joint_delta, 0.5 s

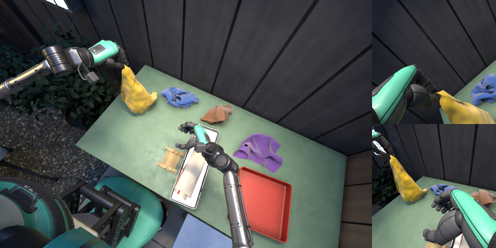R joints 50 80 -62 107 130 -36 -5, 451 -209 959, -20 71 -68, 96 28 0, 52, tips 15 13 124, 21 81 125, 4 80 125, -12 81 121, -27 83 109. L joints 52 41 -44 115 25 -66 42, 580 103 1063, 42 -10 -90, -87 21 -44, 0, tips 13 -39 125, 17 -51 126, 3 -48 126, -13 -47 121, -28 -48 110. Torso joints 288. Base. Camera 238 -305 1560, 41 15 -90, 45 -89 5

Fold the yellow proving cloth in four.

R415502520535646674467501t500499500i499500500m500500500l500500500 L524524545564577525458500t504476490i502515494m501507496r500500500l500500500 B500500500
